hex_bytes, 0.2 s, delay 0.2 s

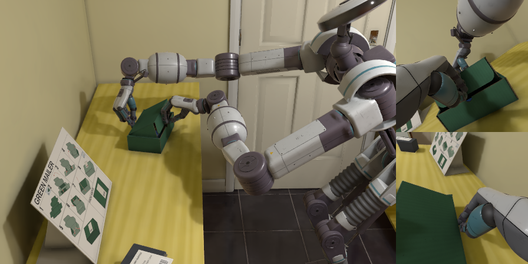R -304 1031 1753, 33 93 -16, -66 11 -74, 0, tips 16 55 150, 28 65 156, 9 58 75. L -141 995 1726, -57 81 11, 79 58 -17, 0, tips 22 -49 152, 31 -65 154, 6 -60 153. Base. Camera 1902, -1 52 85, 100 1 0

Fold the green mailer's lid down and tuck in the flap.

800800800800800800FFF80A8437E980B7BE7E58007FD8228007FA835800800800FFF800800800800800800800800800800800800
